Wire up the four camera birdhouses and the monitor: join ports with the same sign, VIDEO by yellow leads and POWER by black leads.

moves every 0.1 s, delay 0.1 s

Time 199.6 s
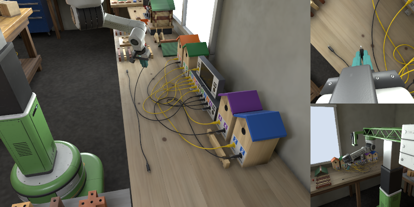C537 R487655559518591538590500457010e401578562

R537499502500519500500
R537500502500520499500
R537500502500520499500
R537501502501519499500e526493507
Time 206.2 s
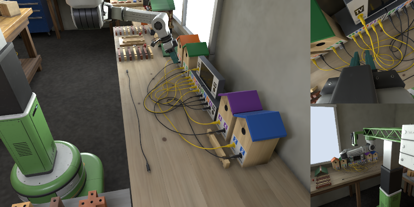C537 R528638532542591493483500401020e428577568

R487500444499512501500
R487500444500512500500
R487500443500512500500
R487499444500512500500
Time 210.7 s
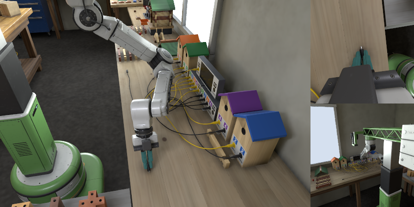C537 R492677384509591459402500478010e505613488

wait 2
R502484502500496500500
R505468505500492500500
R509459511500487500500
R513460516500483500500
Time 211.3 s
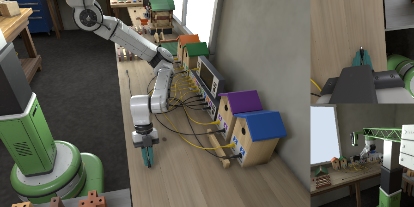C537 R494669385513591459404500471010e507611490

R519466523500480500500e502492516
R524474528500480500500
R528484533500481500500
R530492536500481500500
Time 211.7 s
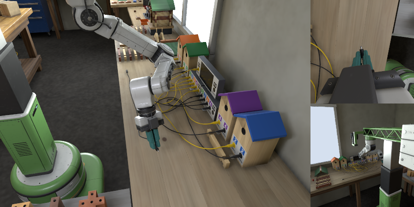C537 R502656395523590464416500445010e506609499

R531497537500480500500
R531500537500480500500e489499528
R530500537501481500500e490497526
R530500538501481500500e489498525
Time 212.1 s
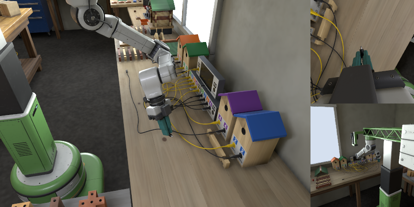C537 R515655411532590472435499424010e501609512

R530500538500481500500e487500523
R530500538500481500500e487500522
R530499537500481500500e488500519
R530500537500480500500e489500516
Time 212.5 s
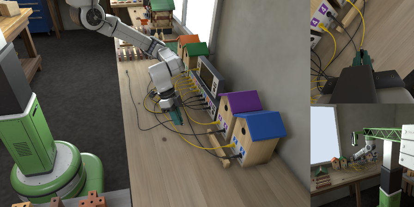C537 R528655427538591482459499409010e496609521

R529502537500480500500e489500514
R530504537501481499500
R530509535501481499500
R530515533500481500500
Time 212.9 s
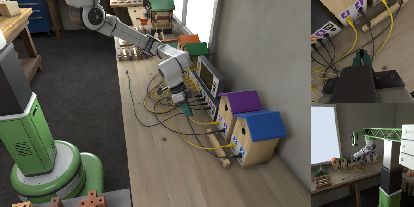C537 R541656443542590494486500401010e491609526

R528522528500481500500
R527527523500481500500e497510493
R527524516500485500500e502506491
R526516512500490500500
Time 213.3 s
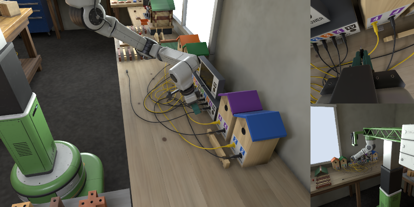C537 R553666454542591506514500401010e489613524

R516507506
R506502502500499499500
hold
hold
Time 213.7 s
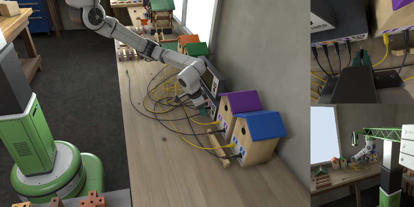C537 R558669456542590508520500402010e490613523

hold
R507499501
R515499502
R516499502
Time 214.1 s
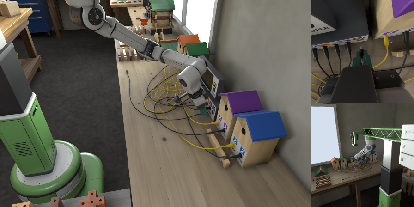C537 R561669457542590508520500402010e491613522

R511499501500500499500
R509499502
R510499502
R512499503
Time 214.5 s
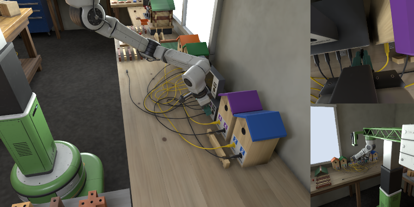C537 R565669457542591508520500402010e493612521

R514499503
R511499502
R509499502
R504499501
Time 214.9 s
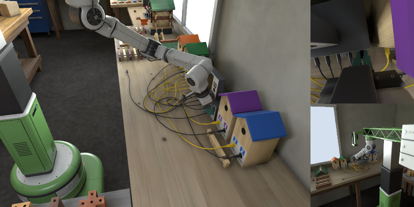C537 R566669458540591508520500402010e494611520

R498499500e498500504
R497499499
hold
hold
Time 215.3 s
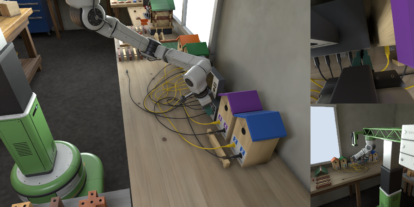C537 R566669458543590508520500402010e493612521

R498499499500500501510
hold
hold
R498499500500500500500
hold
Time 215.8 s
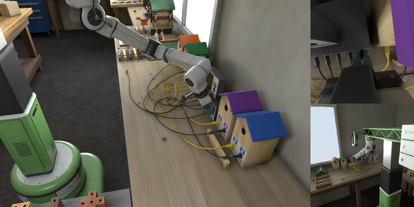C537 R566669458542590508520500402016e493611521

hold
R492493500500499500500
R480481501500497500500
R469474507500493500500
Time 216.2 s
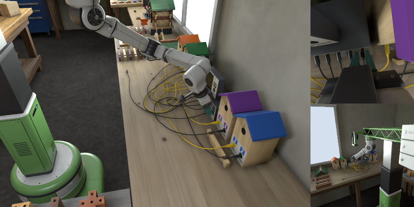C537 R563667458542590509521500402020e492611523

R461474518500488500500
R458481529500485500500e477502523
R459489538500484501500e471503526
R461495543501484501500e465504527
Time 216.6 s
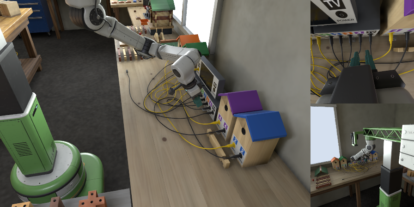C537 R547657466541590515537499407020e483613532

R461499545501484501500e461505526
R462500546500484501500e457504526
R462501547500484501500e455503524
R462500546500484500500e453500523
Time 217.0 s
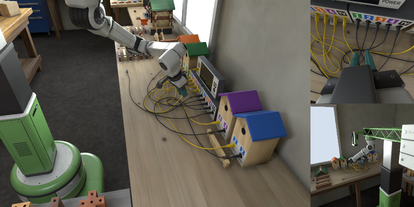C537 R532657485536590524557499418020e465614543

R462500546500483500500e452497521
R462500546500483501500
R462500546501484501500
R462500545501485501500
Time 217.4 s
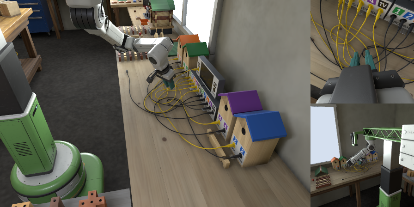C537 R516657504529590531574499433020e443613551

R462500545500484501500
R462500545500484500500e445486509
R462500545500484500500e446484506
R461500545500484501500e447484502
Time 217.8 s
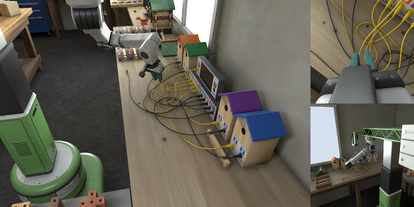C537 R500657523521590537588499452020e420607554

R462500544500484501500e448485498
R462500544500485500500e450484494
R462500544500485500500e452484491
R462500544500484500500e456485489
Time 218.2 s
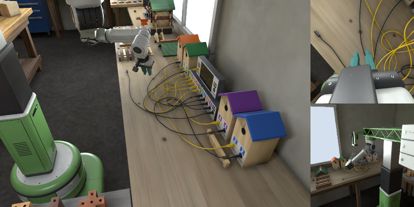C537 R484657542512591541596499473020e398601552

R462499544500484500500e460485487
R462500544500484500500e464486486
R462501543500485501500
R462504543500485501500
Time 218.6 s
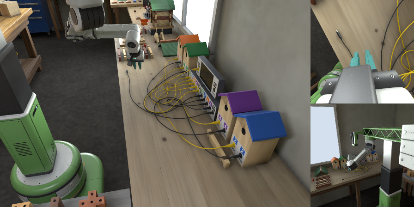C537 R468657560502591542600499496020e383595546

R463508543500484500500
R466514539500486500500
R472519531500489500500e490502490
R481517521500493500500
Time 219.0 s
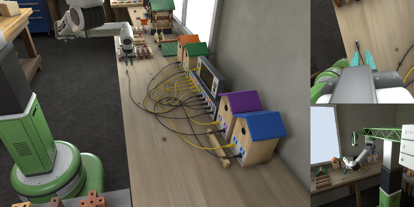C537 R453662577493591541599500517020e375595541

hold
R499502502501499500500
hold
hold
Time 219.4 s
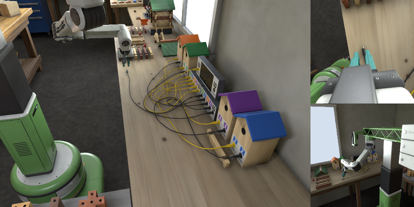C537 R449665581491591541598500522020e375595540

R501514500500500500496
R502528500500501500500
R502530500
R502523500
